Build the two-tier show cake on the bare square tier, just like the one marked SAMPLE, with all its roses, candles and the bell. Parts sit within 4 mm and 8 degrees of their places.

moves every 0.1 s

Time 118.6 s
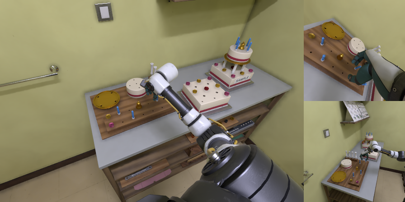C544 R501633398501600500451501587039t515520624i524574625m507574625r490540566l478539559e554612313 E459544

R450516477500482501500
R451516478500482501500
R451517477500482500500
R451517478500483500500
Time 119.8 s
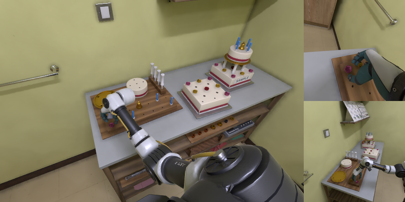C544 R446658374500600500406500535039t515520624i524574625m507574625r490540566l478539559e508622299 E459544

R496501497500498501500
R500498498
R501498499500500500500
hold
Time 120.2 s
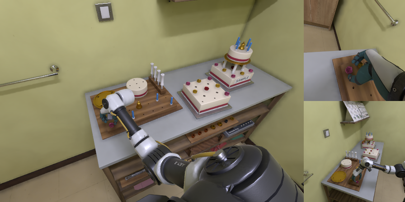C544 R445658373500600500406500534039t515520624i524574625m507574625r490540566l478539559e507622299 E459544

hold
R499499498
R500506498
R500514498
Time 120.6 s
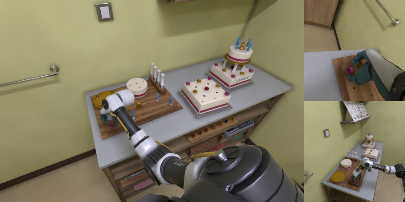C544 R445660373500600500406500534039t515520624i524574625m507574625r490540566l478539559e507622299 E459544

R501516498
R500512499
R500506499
hold
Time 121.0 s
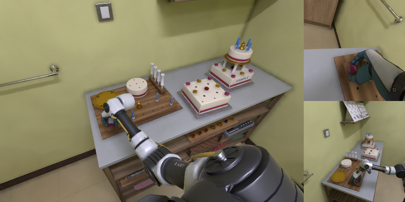C544 R445665373500600500406500534039t515520624i524574625m507574625r490540566l478539559e508622299 E459544

hold
Rt500505500i500496500m500495500
hold
Rt500505500i500496500m500495500
Rt500504500i500496500m500495500
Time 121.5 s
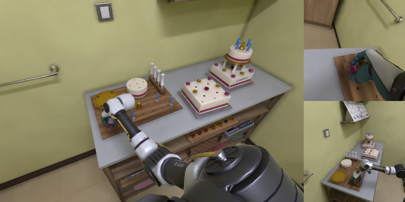C544 R445665373500600500406500534031t515524624i523570625m507569625r490540566l478539559e508622298 E459544

Rt500504500i500496500m500495500
Rt500504500i500496500m500495500
Rt500504500i500496500m500495500
Rt500499500i500496500m499500500
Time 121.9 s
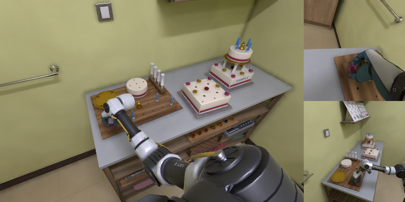C544 R445665373500600500406500534022t515528625i524565625m507564626r490540566l478539559e508622298 E459544

Ri500495500m500501500
Rt500505499i500499500m500498499
Rt501512497i500498499m500495498r500500498l501500499
Rr500500497l501501497
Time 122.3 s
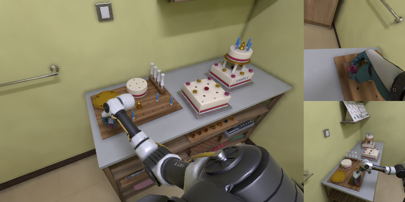C544 R445665373500600500406500534021t515528624i524564626m506564625r490540565l478539559e508622298 E459544

R500497498t501508498m500496499
R500489498t501508498i499496499m500495499r500500497l501500497
R500478499t501510498i499495499m500494498r500500497l500500498
R501462500500501500500l500500498
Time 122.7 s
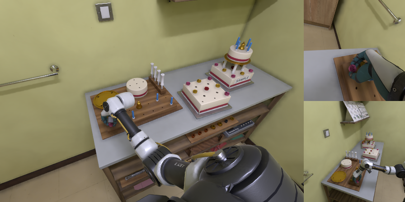C544 R445663373500600500406500534020t516529624i524565625m507564626r490540562l479540556e508622299 E459544

R504451500500502500500r500500497l500500498
R509444501500505500500t500511497i499495498l500501498
R515444503500509500500t501513496i499494498m499493497r500501497l500501498
R523449505500513500500t501514496l500501498
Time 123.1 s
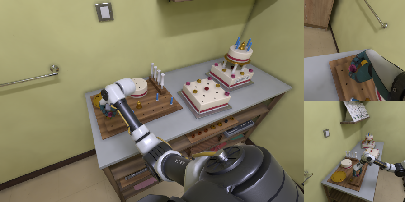C544 R449641374500600500409500541019t515529624i524564625m506563625r490540558l478541553e509621302 E459544

R530454507500517500500
R534463507499519499500r500501499l500501499
R535471508499520499500l500501499
R535479508500520500500
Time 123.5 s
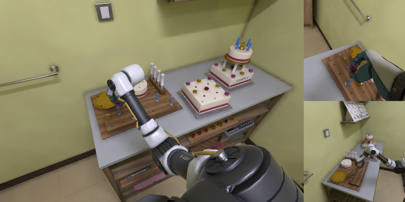C544 R460627377500600500420500560019t516529624i524564625m506563625r490541557l478541551e516620306 E459544

R535483508500520500500r499501499
R535486507500520500500
R535489508500520499500
R535492508500520499500
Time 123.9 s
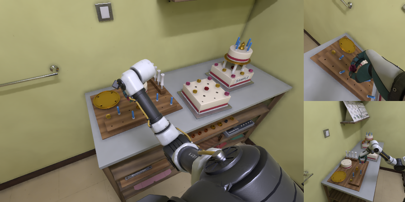C544 R476620381500600500443500582019t516529624i524564625m506563625r490542556l478542551e526620309 E459544

R535493508500520500500
R535495507500520500500
R535496508500520500500
R535498508500520499500
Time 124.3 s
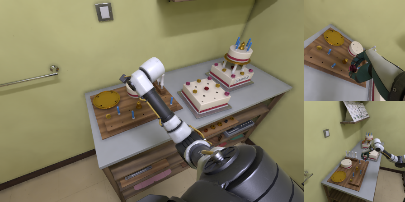C544 R490619385499600500469500595019t516529624i524564625m506563625r490542556l478542551e538618311 E459544

R535499508500520499500
R535500508500520499500
R534501507500520500500
R534502508500520500500
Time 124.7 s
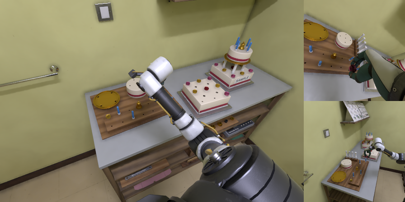C544 R503619388500600500493500600019t516529624i524564625m506563625r490542556l478542551e549615312 E459544

R535503508500520500500
R535504508500520499500t500513496i499493498r500501500
R535505508500520499500
R535505508500520499500
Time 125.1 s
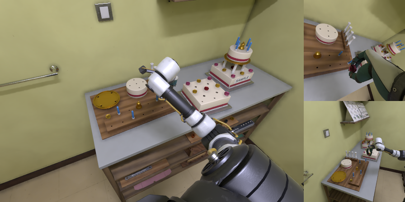C544 R519622392500600500525500597019t515529624i524564625m506563625r490543556l478542551e559610313 E459544

R534505508500520500500
R534506508501520500500
R534507508501520499500
R535508508500520499500
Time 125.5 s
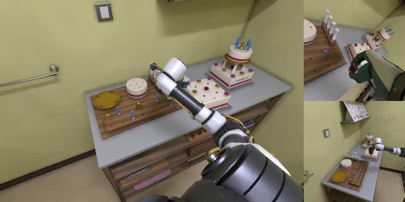C544 R534625396500600500551500586019t515529624i524564625m506563625r490543556l478542551e567605313 E459544

R535508508500520500500
R535508508500520500500
R535510508500520500500
R534510508500520499500
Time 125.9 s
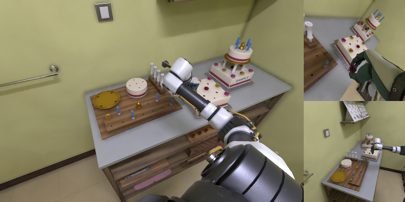C544 R546628399499600500571500571019t515529624i524564625m506563625r490543556l478542551e570601314 E459544

R534510508500520499500
R534511508500520499500
R534511508500520500500
R534513507500520500500
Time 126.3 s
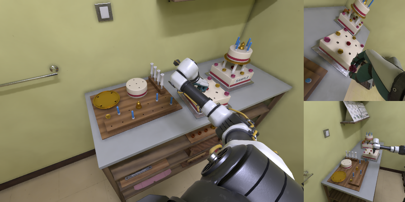C544 R563634403499600499589501545019t515529624i524564625m506563625r490543556l478542551e568600317 E459544

R534513508501520499500
R532514507501518499500
R526513506500515499500
R516508503500509499500
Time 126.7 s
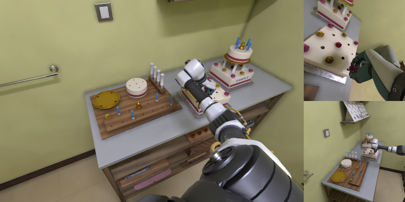C544 R576640407500600500598500521019t515529624i524564625m506563625r490543556l478542551e562600320 E459544

hold
hold
hold
hold
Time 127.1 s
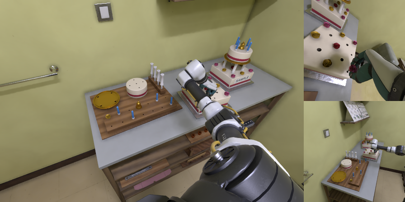C544 R577641407500600500598500518019t515529624i524564625m506563625r490543556l478542551e561600321 E459544

hold
R499498498500501500500
hold
hold
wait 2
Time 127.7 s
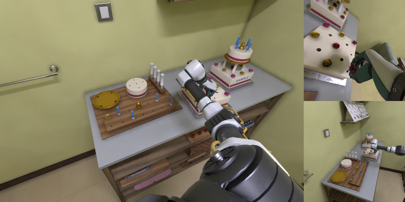C544 R577641407500600500599500517019t515529624i524564625m506563625r490543556l478542551e561600321 E459544

R499498496500500499500
R498499496
R498502497
R499503498
